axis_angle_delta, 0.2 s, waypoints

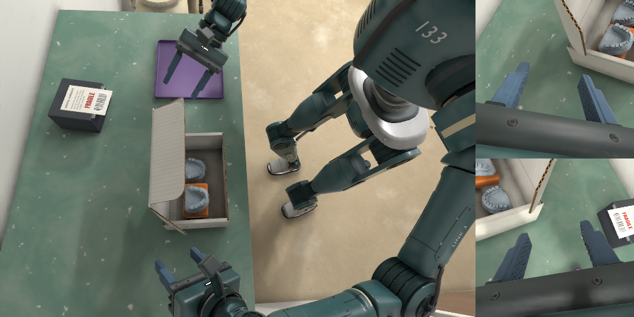R 517 -106 171, 64 41 -64, 76 -45 47, 62. L 604 276 170, 41 -65 -64, -88 -9 -46, 62. Base. Camera 544 308 744, -17 -33 -93, -96 28 8

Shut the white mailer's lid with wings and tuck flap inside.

right position: 2.8 1.0 1.2; rotation: -0.46 -0.31 0.83 11.4
left position: 2.1 -2.2 1.1; rotation: 0.29 -0.48 -0.83 12.1
base: 0.0 0.0 0.0
